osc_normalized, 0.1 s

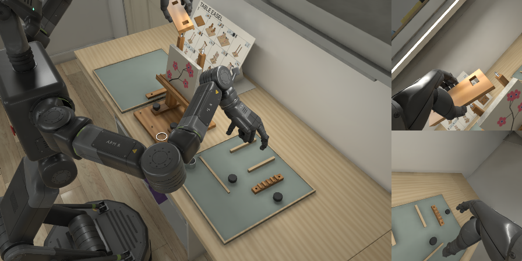R 500 -431 1091, 0 1 -100, 50 -87 0, 96, tips 15 -10 124, 24 104 125, 6 104 126, -10 40 66, -21 39 59. L 534 26 1293, 29 -1 -96, -92 27 -28, 51, tips 15 -13 124, 21 -78 126, 4 -78 126, -12 -79 122, -28 -74 109. Base. Camera -40 -1010 1887, 37 61 -70, 85 -53 0

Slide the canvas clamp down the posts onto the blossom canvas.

[0.000, 0.000, 0.000, 0.000, 0.000, 0.000, -0.99, 0.000, 0.000, 0.000, 0.000, 0.000, 0.000, 0.000, 0.000, 0.000, 0.000, 0.000, 0.000, 0.000, 0.000, 0.000, 0.023, -0.051, 0.027, -0.005, 0.074, 0.052, 0.25, 0.000, 0.000, 0.000, 0.000, 0.000, 0.000, 0.000, 0.000, 0.000, 0.000, 0.000, 0.000, 0.000, 0.000, 0.000, 0.000, 0.000, 0.000]
